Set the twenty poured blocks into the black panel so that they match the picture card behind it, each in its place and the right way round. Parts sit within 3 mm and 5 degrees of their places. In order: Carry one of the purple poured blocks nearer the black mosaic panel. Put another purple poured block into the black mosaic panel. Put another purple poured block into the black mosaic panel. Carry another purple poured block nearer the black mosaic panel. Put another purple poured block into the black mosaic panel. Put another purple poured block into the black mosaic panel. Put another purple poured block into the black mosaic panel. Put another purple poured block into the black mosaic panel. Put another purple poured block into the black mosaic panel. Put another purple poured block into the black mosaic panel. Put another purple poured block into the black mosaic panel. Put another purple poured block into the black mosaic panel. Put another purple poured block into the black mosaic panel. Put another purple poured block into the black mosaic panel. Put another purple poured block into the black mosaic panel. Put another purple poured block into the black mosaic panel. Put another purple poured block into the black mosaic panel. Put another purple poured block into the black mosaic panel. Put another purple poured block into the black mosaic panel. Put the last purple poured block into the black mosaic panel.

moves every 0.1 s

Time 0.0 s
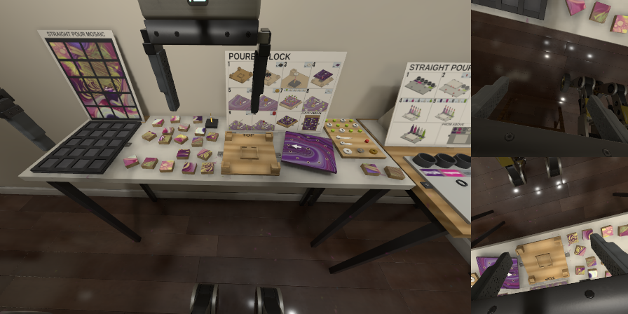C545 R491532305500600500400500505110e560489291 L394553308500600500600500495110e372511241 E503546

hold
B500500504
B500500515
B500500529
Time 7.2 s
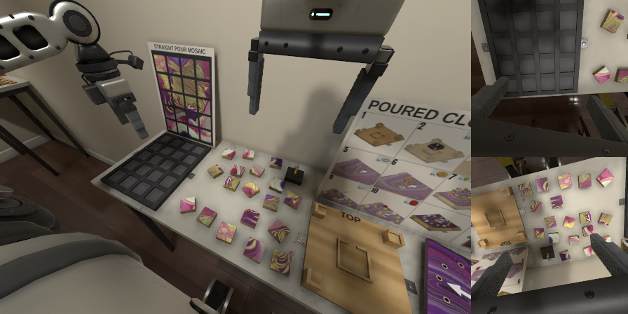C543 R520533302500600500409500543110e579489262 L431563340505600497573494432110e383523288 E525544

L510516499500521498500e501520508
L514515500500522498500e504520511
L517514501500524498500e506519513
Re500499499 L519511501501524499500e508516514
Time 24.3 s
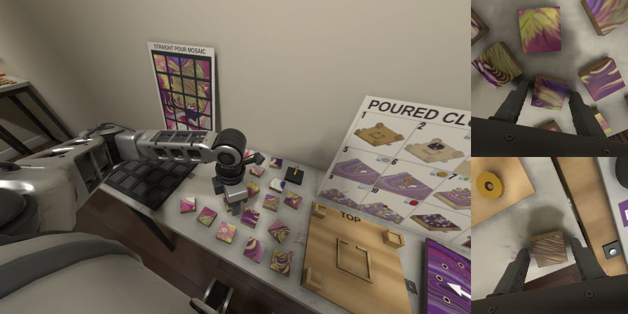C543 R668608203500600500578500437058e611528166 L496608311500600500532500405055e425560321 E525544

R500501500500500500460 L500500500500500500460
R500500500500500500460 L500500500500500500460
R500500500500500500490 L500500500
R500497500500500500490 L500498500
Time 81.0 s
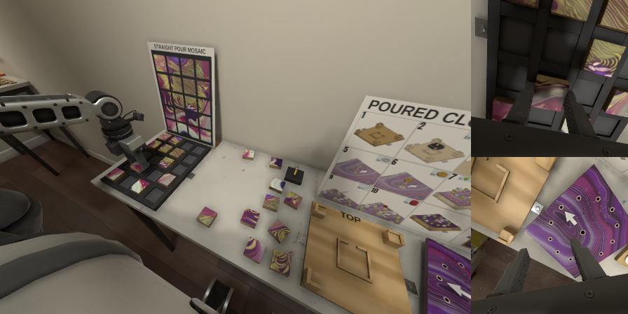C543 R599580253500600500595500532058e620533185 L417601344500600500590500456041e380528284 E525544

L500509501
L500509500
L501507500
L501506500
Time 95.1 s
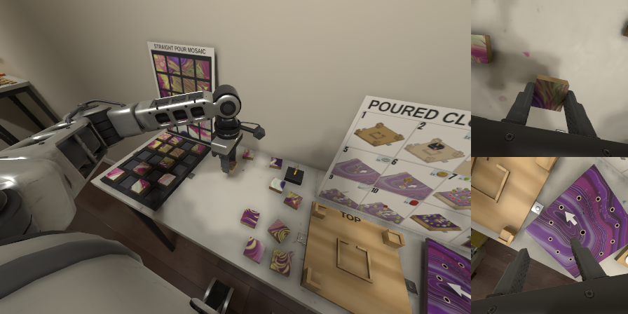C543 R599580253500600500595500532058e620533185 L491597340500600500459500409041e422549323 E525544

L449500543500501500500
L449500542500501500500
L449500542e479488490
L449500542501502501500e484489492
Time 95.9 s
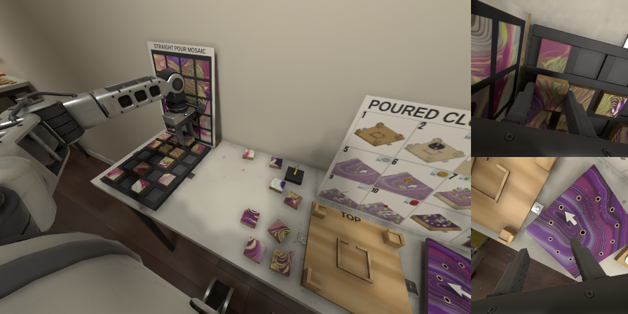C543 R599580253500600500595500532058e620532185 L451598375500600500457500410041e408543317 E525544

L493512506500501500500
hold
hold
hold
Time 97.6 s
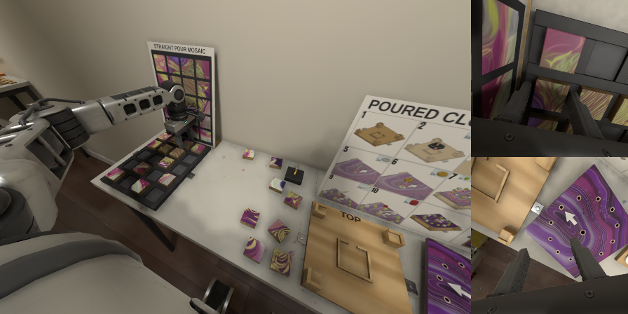C543 R599580253500600500595500532058e620533185 L449606376500600500456500410049e408546317 E525544

hold
L500498500
L500488500
L503477498
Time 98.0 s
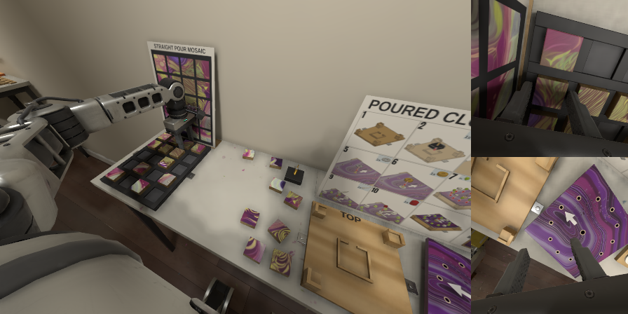C543 R599580253500600500595500532058e620532185 L449604376500600500456500410049e408546317 E525544

L520479487500501500500
L539488474500502500500
L550495467500503500500
L553499465500503500509e514503508
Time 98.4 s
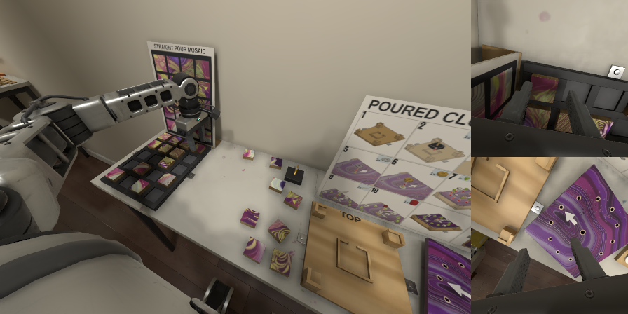C543 R599580253500600500595500532058e620533185 L466598365500600501454501411049e410545318 E525544

L553500465499503500500e520503511
L553500465499503500500
L553500465499504500500
L553500465500504500500
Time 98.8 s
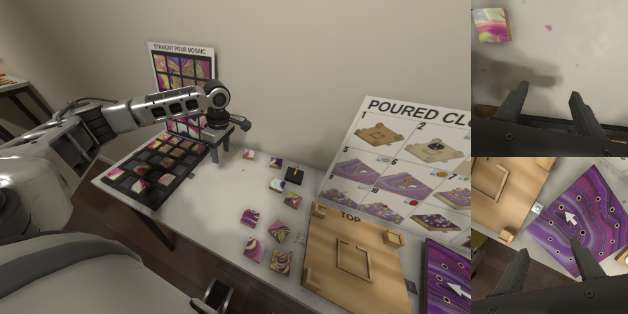C543 R599580253500600500595500532058e620533185 L489598350499600500449500414058e421548323 E525544

L553499465500504500500
L553500464500504499500
L553500464500504499500
L553500465500504500500e548504506
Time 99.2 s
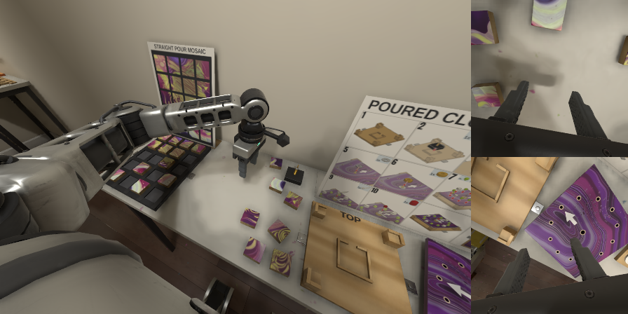C543 R599580253500600500595500532058e620533185 L509598336500600500445500417058e438552327 E525544

L553499465499504500500e552502503
L553499465499504500500e553501499
L551499466500503499500
L547500469500502499500
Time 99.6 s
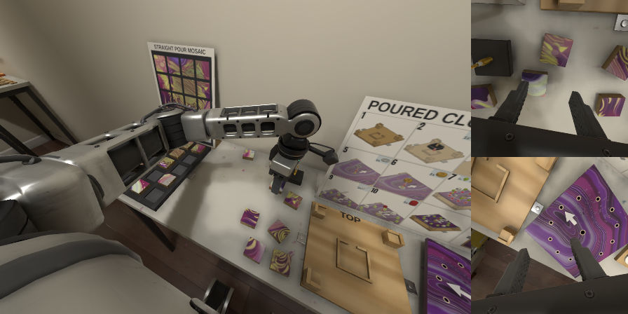C543 R599580253500600500595500532058e620533185 L535598319500600500440500420058e461552327 E525544

L535502477500502500500
L522503486
L510502493
L503501498500500499500
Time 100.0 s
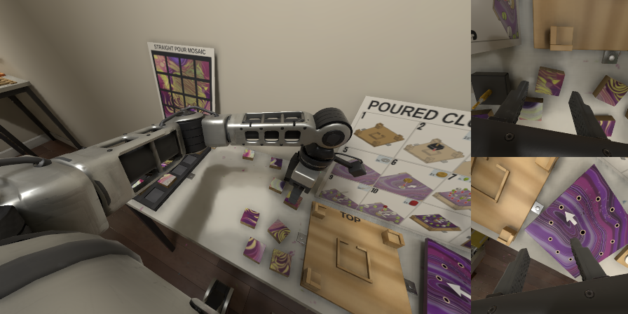C543 R599580253500600500595500532058e620533185 L543598313499600500439499421058e473553324 E525544

hold
hold
L499512500
L499524500
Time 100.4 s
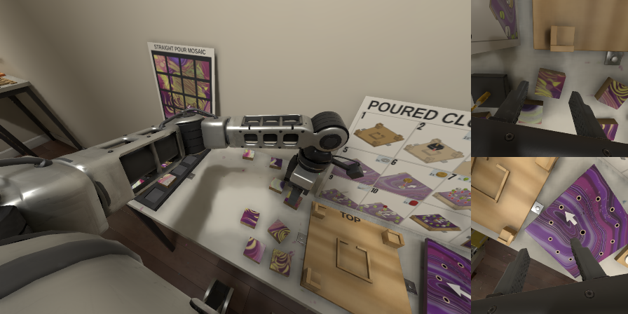C543 R599580253500600500595500532058e620533185 L543602313500600500439500421058e472554324 E525544

L499525500
L500518500
L500510500
L500503500500500500460
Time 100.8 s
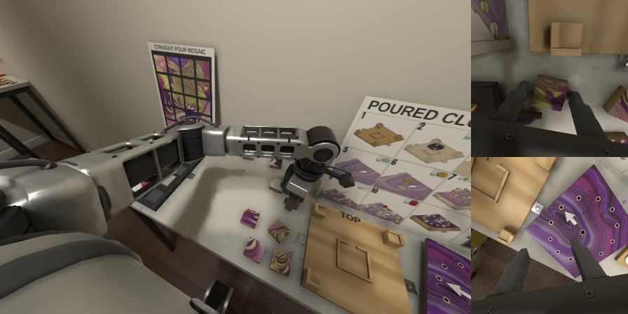C543 R599580253500600500595500532058e620533185 L543609313500600500439500421058e471558323 E525544

L500500500500500500460
L500500500500500500460
L500500500500500500490
L500498500500500500490
L500486500500500500490
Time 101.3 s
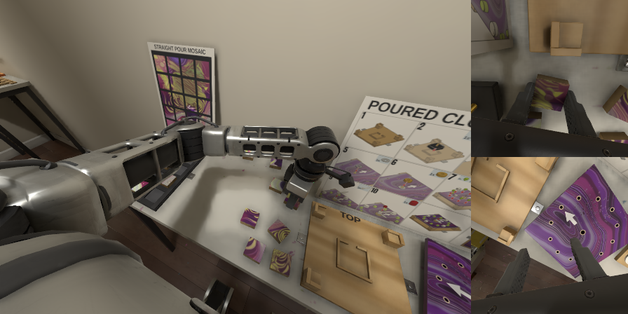C543 R599580253500600500595500532058e620533185 L543608313500600500439500421041e471558323 E525544

L497474502500498500500
L481472509500490500500
L463478518500481500500
L449487525500474500500e450495511
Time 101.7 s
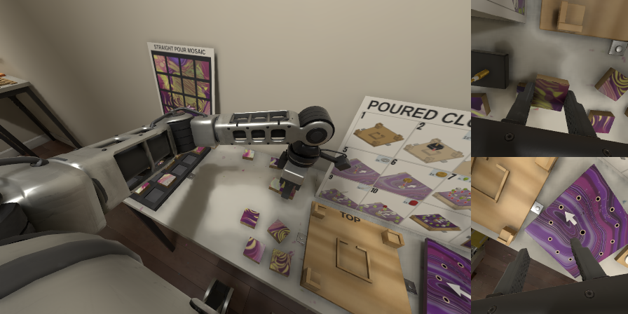C543 R599580253500600500595500532058e620533185 L535598317500600500451500413041e464554326 E525544

L444496528500469500500
L442500529500466500500
L441501529499464501500
L442500528499462501500
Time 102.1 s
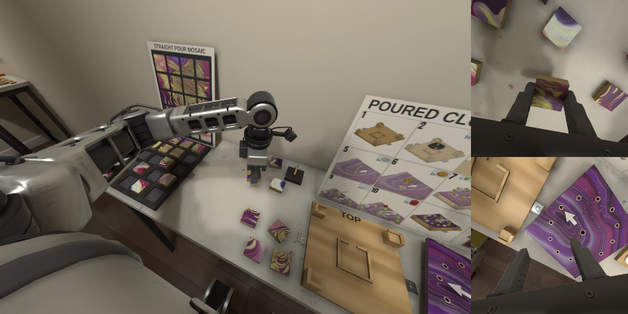C543 R599580253500600500595500532058e620532185 L510596330500600500499500400041e439553327 E525544

L442500528500461500500
L442500528500462500500
L442500529500463501500
L442500529500464501500e457487481
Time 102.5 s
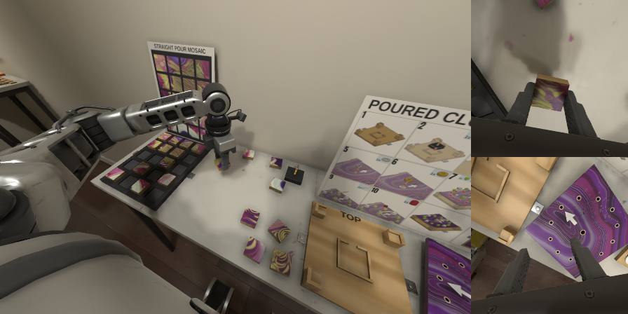C543 R599580253500600500595500532058e620532185 L485596342500600500554500416041e417551320 E525544

L443501529500466500500
L444501528500470500500
L449504525500475500500
L464510517500483500500
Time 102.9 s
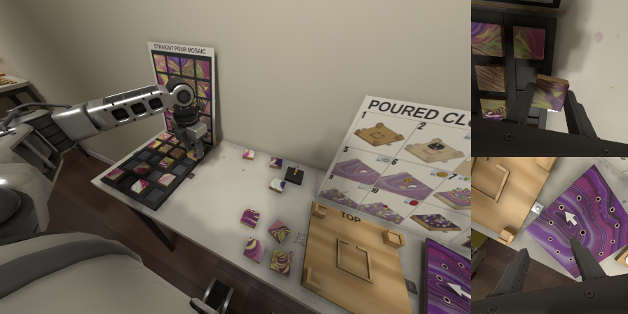C543 R599580253500600500595500532058e620532185 L461597354501600500585499448041e402546312 E525544

L480514509500490501500
L492510504501496501500
hold
L500501500
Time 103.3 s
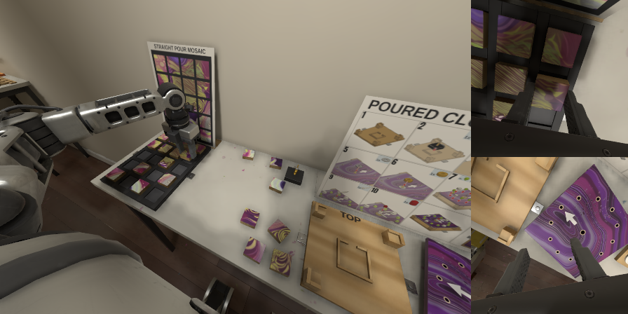C543 R599580253500600500595500532058e620532185 L456601357500600500590500456041e400547310 E525544

hold
L501501500
L501504500
L501508500
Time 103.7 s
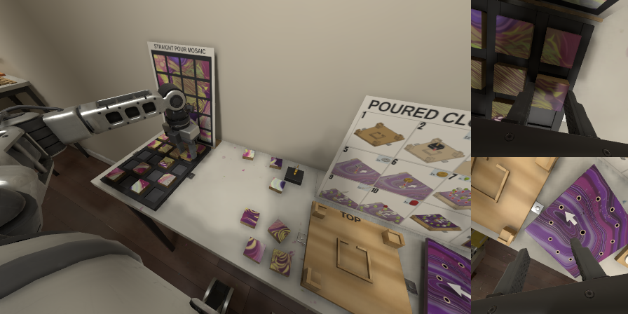C543 R599580253500600500595500532058e620532185 L456602357500600500590500456041e400547310 E525544

L500509500
L500507500
L500506500
L500506500
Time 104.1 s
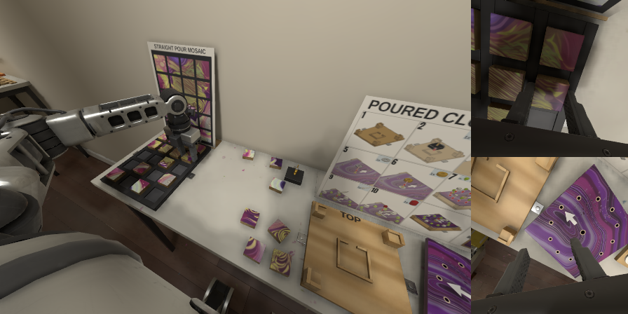C543 R599580253500600500595500532058e620533185 L456605357500600500590500456041e401548310 E525544

hold
hold
L500502500500500500510
L500502500500500500508
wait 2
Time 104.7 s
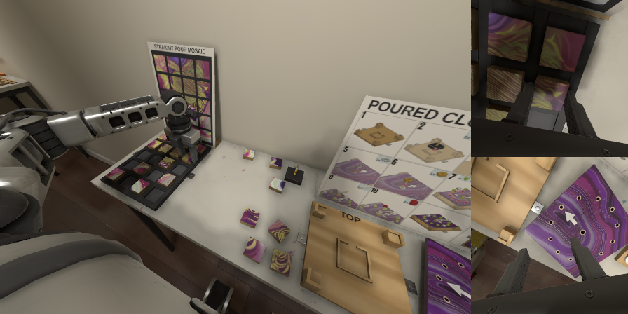C543 R599580253500600500595500532058e620533185 L456606357500600500590500456047e401548310 E525544

hold
hold
L500499500
L500488500
L504477501500499500500
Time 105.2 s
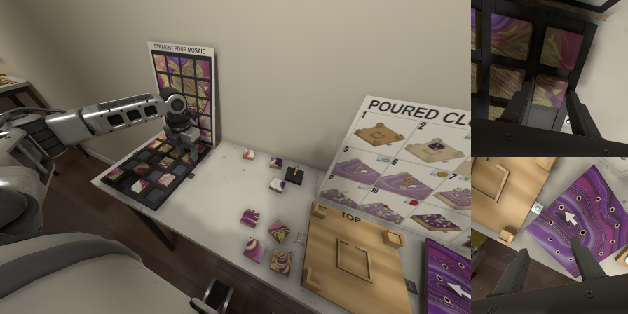C543 R599580253500600500595500532058e620533185 L456603357500600500590500456049e400548310 E525544

L524479503502498499500
L547488506503496499500
L559494508504494498500e539509525
L563497509506493498509e543508524
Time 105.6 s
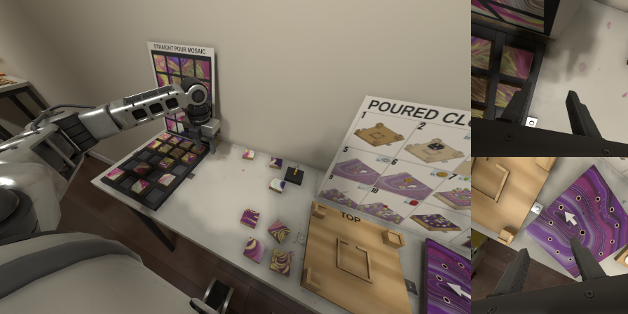C543 R599580253500600500595500532058e620533185 L476598359502600505593500463049e411550318 E525544

L563499509507493498500e547507522
L563499509506493498500
L561498508506494498500
L556499507505495498500
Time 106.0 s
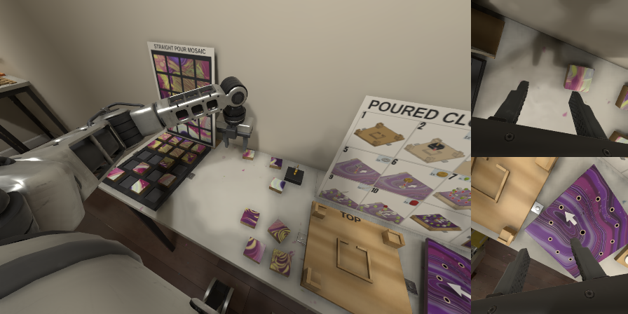C543 R599580253500600500595500532058e620533185 L503597363504599514596500472058e433553326 E525544

L541501506504497498500
L525503503502498499500
L512502502
hold
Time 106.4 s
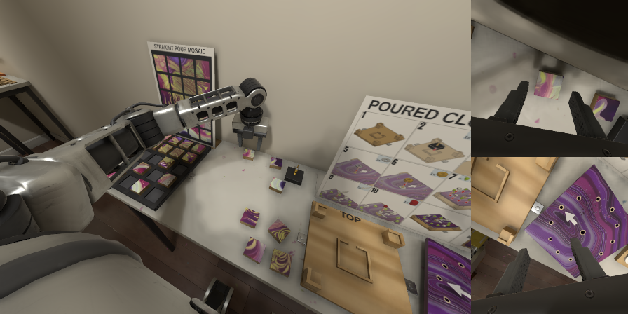C543 R599580253500600500595500532058e620533185 L513598364504599516597500474058e444553327 E525544

hold
hold
hold
L500513499
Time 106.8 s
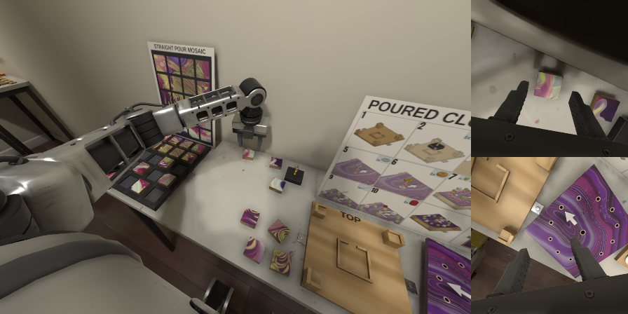C543 R599580253500600500595500532058e620533185 L513598364505598517597500474058e444553327 E525544

L499525499
L499526499
L500518500
L500509500
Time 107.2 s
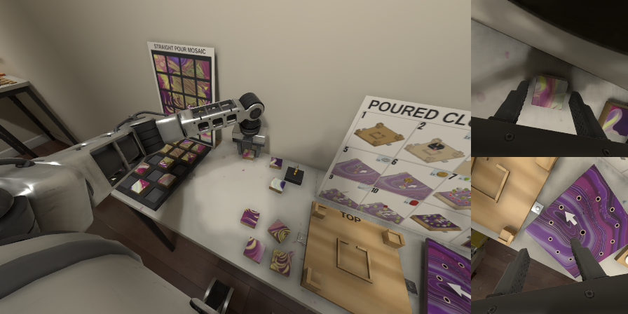C543 R599580253500600500595500532058e620533185 L512608364504599516597500474058e444557326 E525544

L500503500500500500460
L500501500500500500460
L500500500500500500460
hold
L500498500
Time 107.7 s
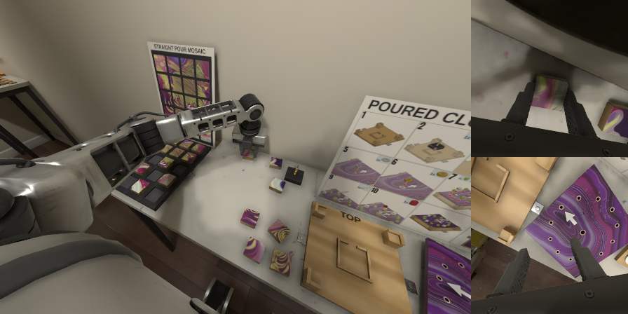C543 R599580253500600500595500532058e620533185 L512608364504599516597500474041e444558326 E525544

L500486500
L496473498500502500500
L480472488500512500500
L461479476500523500500e449489494
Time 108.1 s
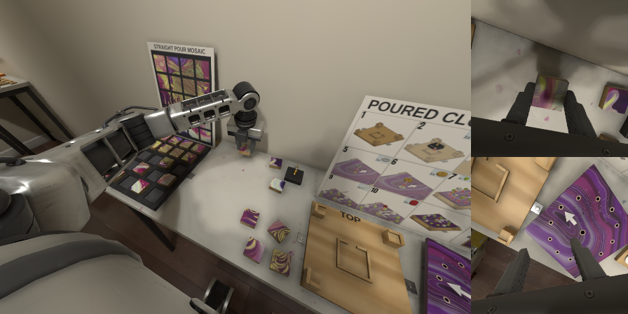C543 R599580253500600500595500532058e620532185 L507598361507598516593500463041e439555326 E525544

L448489469500532500500
L444497465499537500500
L443501464499541500500
L442501463499544501500
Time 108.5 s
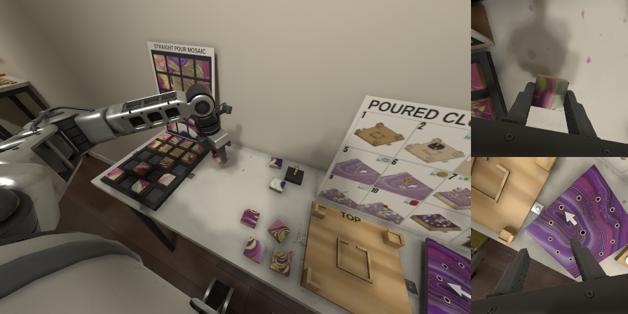C543 R599580253500600500595500532058e620533185 L483596346515598511558500419041e411550317 E525544

L442501463499545501500
L442501463499545500500
L441501463499543500500
L441500463500541500500
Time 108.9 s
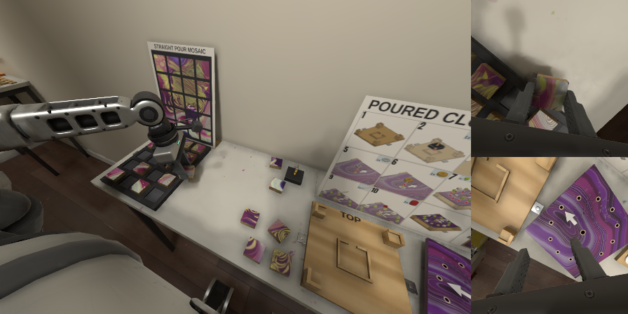C543 R599580253500600500595500532058e620532185 L461597332518598501505500400041e388537298 E525544

L443501464500537500500
L448503468499531500500e481463451
L462509477499522500500
L478514487500513500500
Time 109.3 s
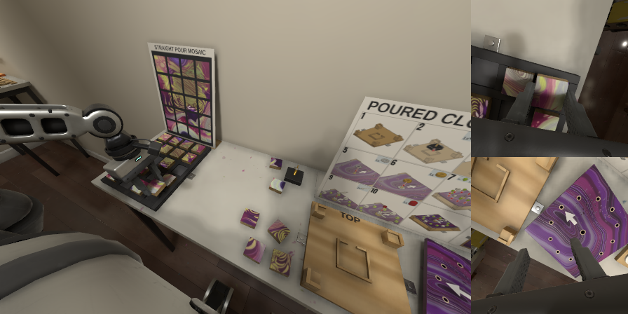C543 R599580253500600500595500532058e620533185 L438600319517598493459500409041e379522278 E525544

L490511494500506501500
hold
hold
hold
L500504500
